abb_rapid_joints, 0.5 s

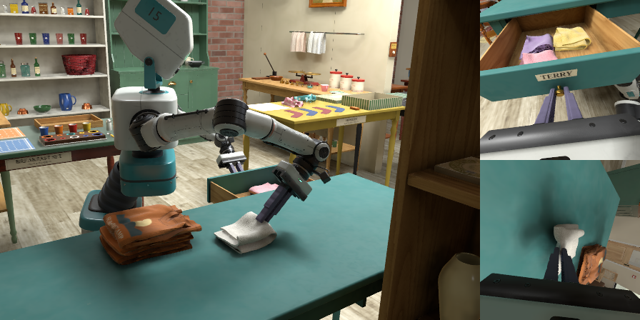R joints 115 44 -140 77 -66 112 87, 360 -447 828, -67 -27 -69, -64 -26 72, 7. L joints 40 74 -68 101 -54 37 -75, 447 242 675, 29 -71 -64, -92 -39 1, 21. Torso joints 214. Base. Camera 73 -1564 1350, 18 94 -29, 98 -19 2
T_ROB_R: MoveAbsJ [115.2,44.4,-139.6,77.0,-66.0,111.8,86.7], vmax, fine, tool0;
T_ROB_R: g_MoveTo 6.8;
T_ROB_L: MoveAbsJ [39.9,74.5,-67.9,101.0,-54.1,37.2,-75.2], vmax, fine, tool0;
T_ROB_L: g_MoveTo 21.4;
Set_torso [213.8];
Set_base [0.0,0.0,0.0];

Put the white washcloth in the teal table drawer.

T_ROB_R: MoveAbsJ [132.4,52.8,-134.4,89.4,-68.8,114.8,84.5], vmax, fine, tool0;
T_ROB_R: g_MoveTo 4.5;
T_ROB_L: MoveAbsJ [40.0,74.4,-67.9,100.9,-54.3,37.0,-75.0], vmax, fine, tool0;
T_ROB_L: g_MoveTo 0.4;
Set_base [0.0,0.1,0.0];
